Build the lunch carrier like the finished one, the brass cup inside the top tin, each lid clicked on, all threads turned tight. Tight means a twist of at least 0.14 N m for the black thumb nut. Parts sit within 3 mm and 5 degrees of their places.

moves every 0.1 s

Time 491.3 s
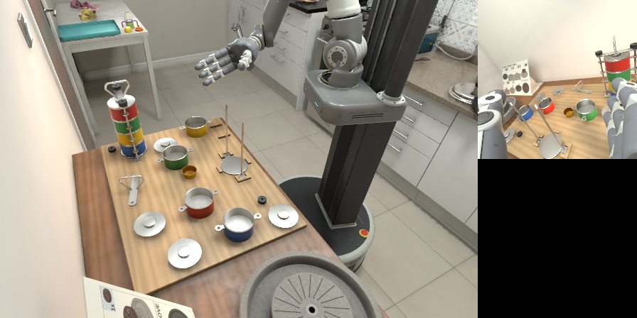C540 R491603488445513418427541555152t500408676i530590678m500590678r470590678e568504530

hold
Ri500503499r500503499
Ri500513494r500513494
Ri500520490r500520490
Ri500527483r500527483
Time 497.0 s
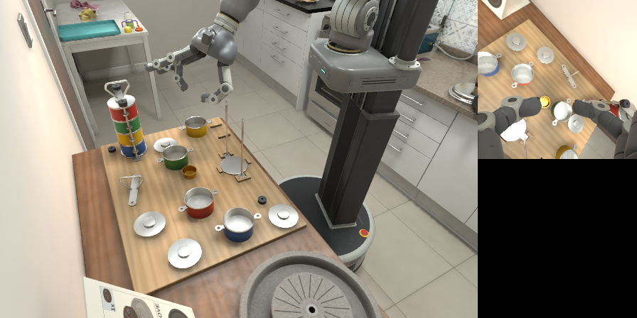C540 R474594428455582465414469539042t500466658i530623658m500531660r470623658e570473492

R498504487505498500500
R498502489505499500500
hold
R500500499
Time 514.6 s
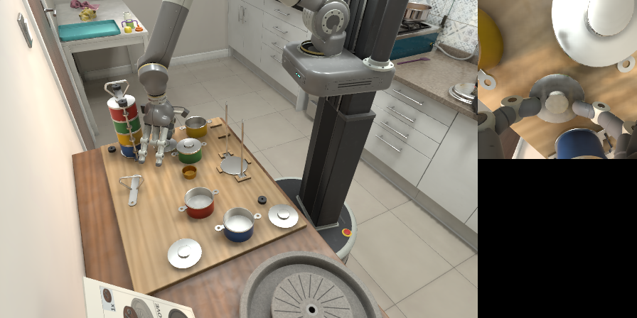C540 R438667473500600500478500402042t500466658i530625657m500531660r470625657e489516492

Rt500506500m500495500
hold
Rt500506500m500495500
Rt500504500m500495500
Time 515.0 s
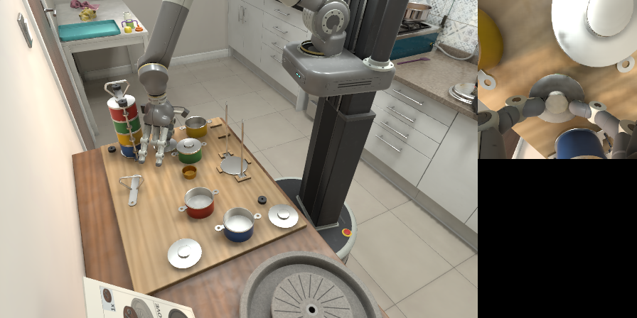C540 R438667473499600500478500402031t500471658i530625657m500526660r470625657e489516492

Rm500495500
Rt500503500m500495500
Rt500503500m500495500
Rt500499500m500499500
Rt500501498i500498502m500497498r500498502
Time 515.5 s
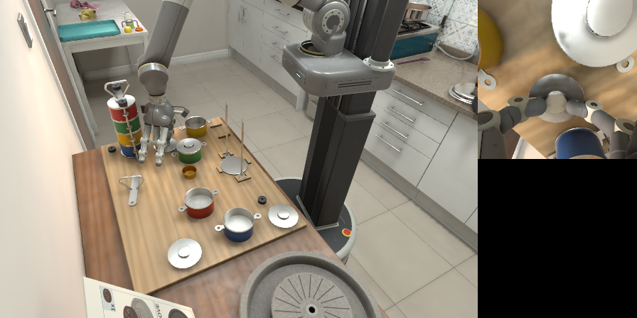C540 R438667473499600500478500402026t500473659i530625657m500522661r470625657e489515492

Rt500502498i500494505m500495497r500494505
R500499500i500493506r500493506
R500497500t500504498i500492506m500494498r500493506
R500494500i500492506r500492506
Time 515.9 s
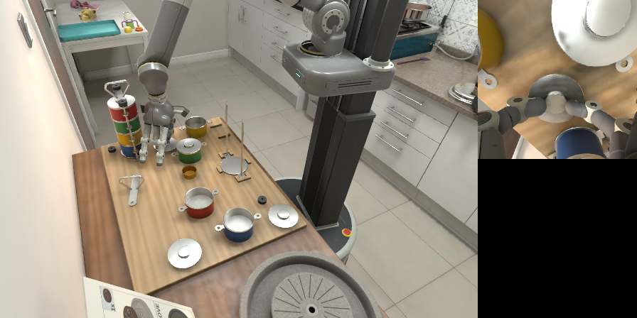C540 R438666473499600500478500402025t500473658i530617664m500521660r470618663e490515492

R500491500i500492506r500492506
R501489500i500492505r500492505
R500487500i500492505r500492505
R499485500i500492505r500492505
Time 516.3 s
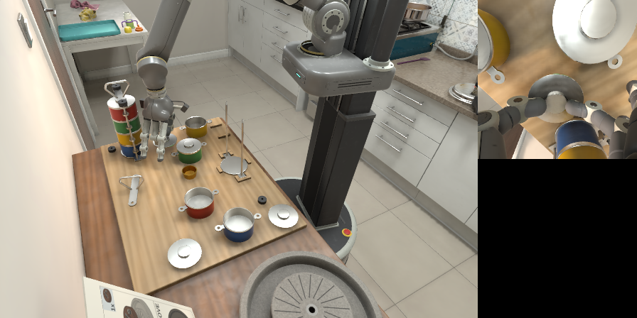C540 R438661473499600500478500402025t500473658i530607670m500521660r470607670e492512492

R500485501i500492505r500492505
R500488500i500493504
R500494500
hold
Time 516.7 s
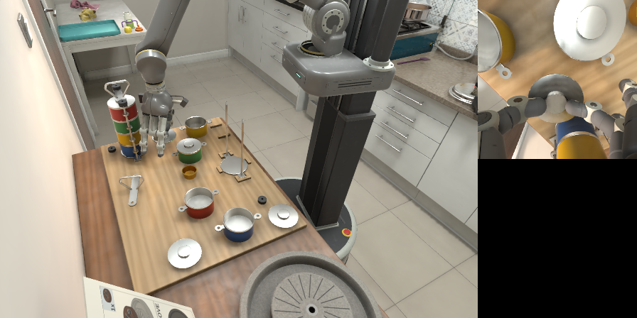C540 R438657473499600500478500402025t500473658i530599675m500521660r470601674e494509493

Ri500498501
hold
R505493501500502500500
R513482504500507500500
R520476507500512500500
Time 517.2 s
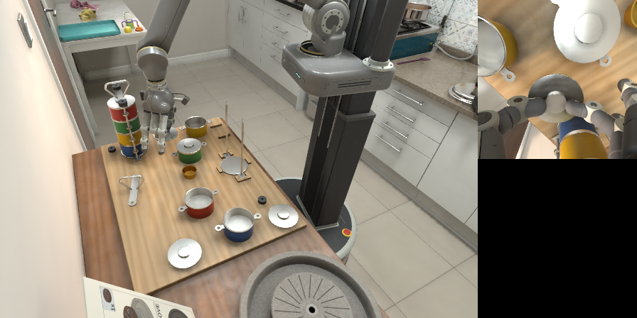C540 R440654474499600500474500404025t500473658i530598675m500521660r470600674e496505493

R524480511500515500500
R524488514500517500500
R523494517500518500500
R522498520500517500500
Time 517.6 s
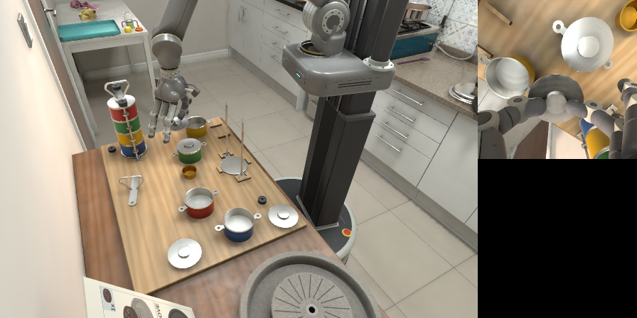C540 R451647480498600500450499413025t500473658i530598675m500521660r470600674e505496494

R521501522500517500500
R519503524500517500500
R518504525499517500500
R517505524499515499500
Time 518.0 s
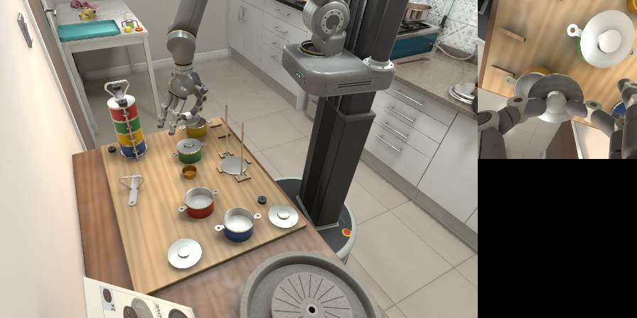C540 R459649490498600499429498429025t500473658i530598675m500521660r470600674e508493497

R514506521500512499500
R508504514500507500500
R504502505500503500500
R501500501
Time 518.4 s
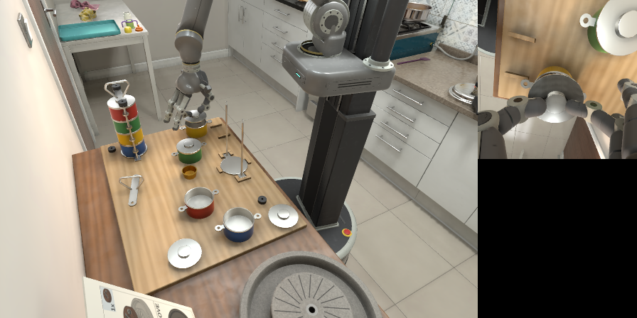C540 R463650496498600499421498439025t500473658i530598675m500521660r470600674e508492500

hold
hold
R500505501500500501500
R500511503
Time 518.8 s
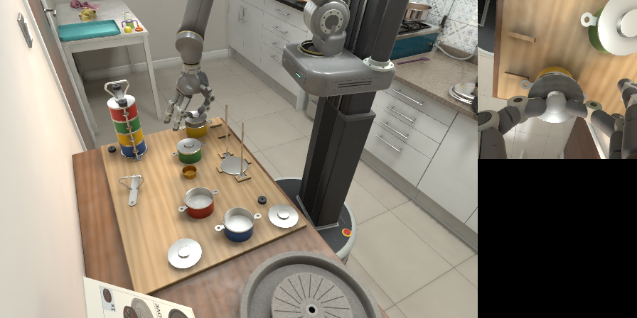C540 R464652497497600499421498439025t500473658i530598675m500521660r470600674e507493500

R500512502
R499510501
R500508500500500501500
R500507500
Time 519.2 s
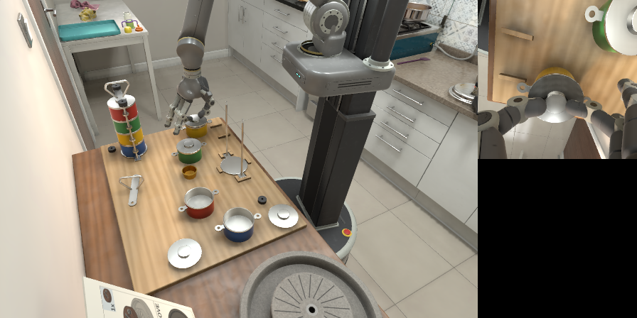C540 R463656497497600499421497439025t500473658i530598675m500521660r470600674e504496500

R501507500
R500508500
R500511500
R500514500
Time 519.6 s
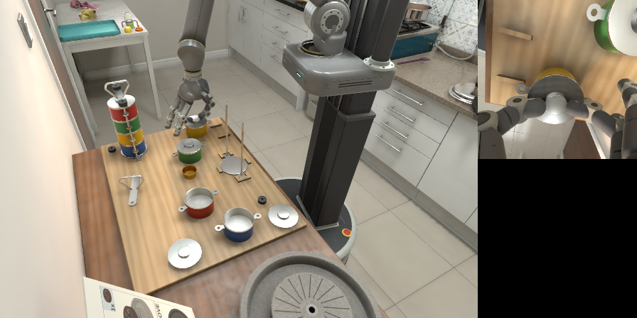C540 R463658497496600499421496439026t500472656i530598675m500522658r470600674e503497500

R500517500
R501518500
R500515500
R500514500
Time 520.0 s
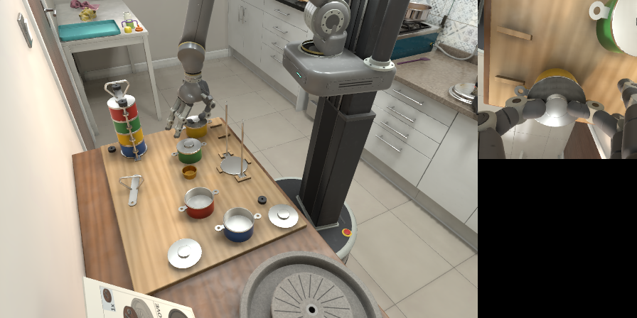C540 R463659497497600500421497439027t500472654i530598675m500523658r470600674e501498499

R500508500
R500501500
R500497500
R501494500
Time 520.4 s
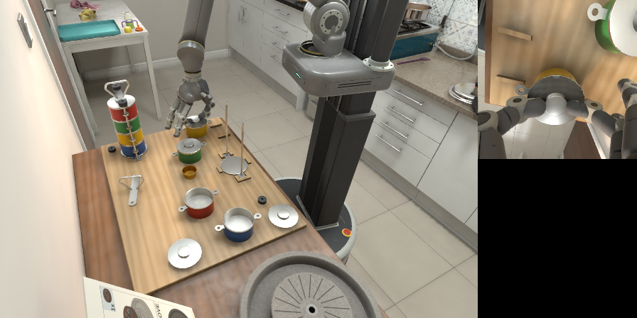C540 R463658497497600500421497439026t500472657i530598675m500522660r470600674e502498500

R500494500
R500495500
R500496500i500501499r500502499
R500497500
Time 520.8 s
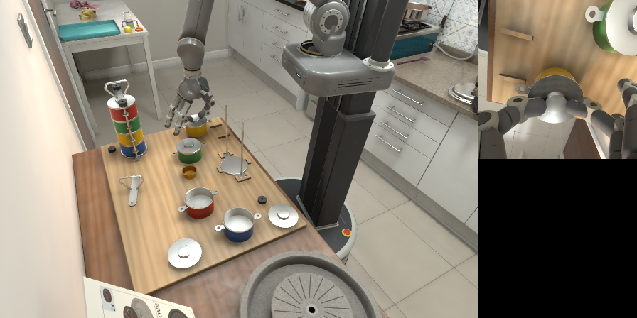C540 R463656497496600499421497439025t500473658i530598675m500521660r470601674e504496500

R500498500t500505498i500499500m500493497r500500499
Ri500497501
Rr500498501
Ri500498501r500495502
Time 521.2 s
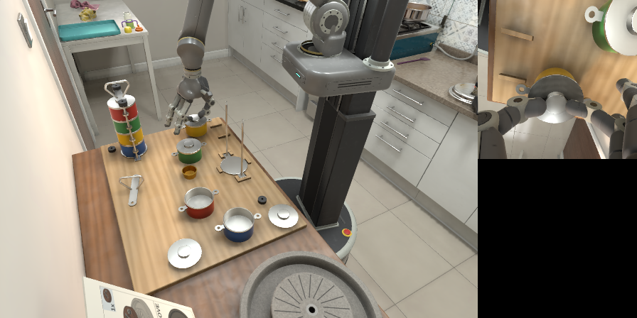C540 R463656497497600499421497439025t500473658i530596676m500522660r470600674e504496500

Rt500507497i500502499m500490495r500497501
R500502500t500508497i500508496m500488494r500504497
R500504500t500506498i500507497m500491496
R500503500t500502499i500499500m500497499r500501500
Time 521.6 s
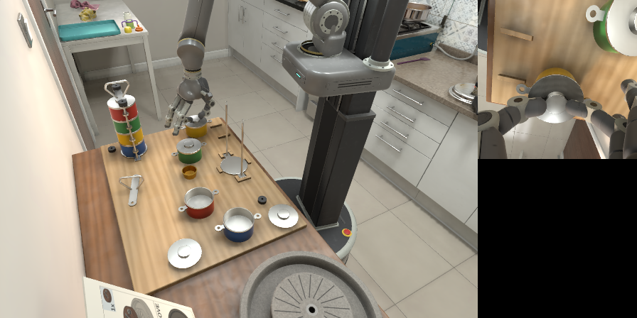C540 R463657497497600499421497439025t500473658i530602673m500522660r470602672e503496500

R500501500t500499500i500494503m500501500r500496502
Rt500497500m500502500
Rt500496500m500504500
Rt500492500i500507496m500509500r500507497
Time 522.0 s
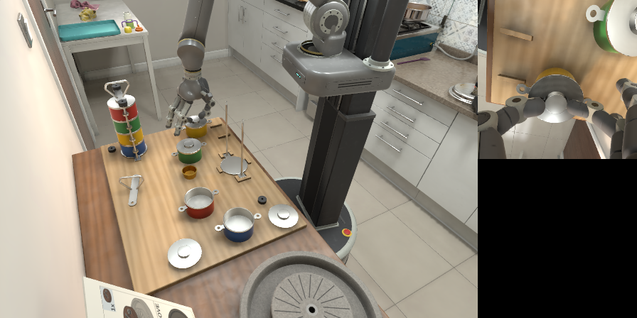C540 R463657497497600499421497439031t500470658i530596676m500524660r470598675e503496500

Rt500495500i500517491m500508500r500517490
Ri500517490r500519488
Ri500516489r500516489
Ri500512490r500511492
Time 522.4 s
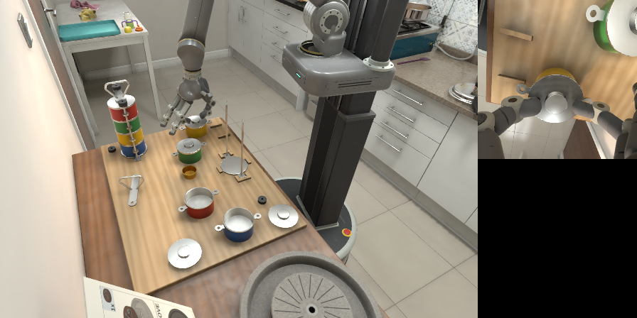C540 R463657497497600499421497439042t500466658i530616664m500531661r470619662e503496500

R500499500t500496502i500510492m500506503r500507494
R500491498499500500500t500493506m500508506r500504496
R500482495499501501500t500494506i500503497e514487499
R501477486497504504500i500501499r500502499e520483495
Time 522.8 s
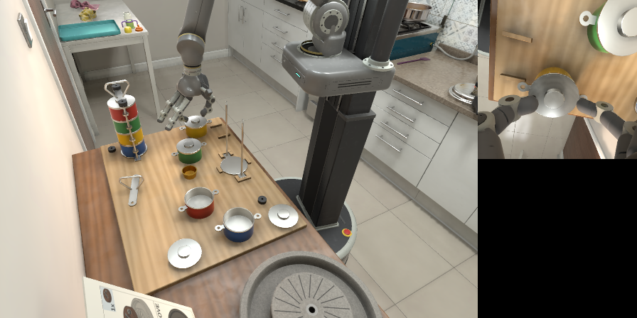C540 R463652495495600498420495440055t500460663i530623658m500539666r470624657e506494500

R500475474495507506500i500501499e522481494
R498477465494511506500e521483493
R497480460493513507500e518487493
R498486458492513507500
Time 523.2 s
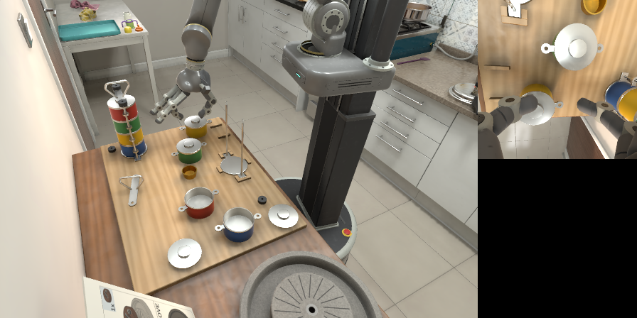C540 R462642479483598490412481456056t500459664i530624657m500539666r470625657e516486497

R497491458491513507500t500499500
R497497459491513507500
R497501459490514507500
R498505459489513506500
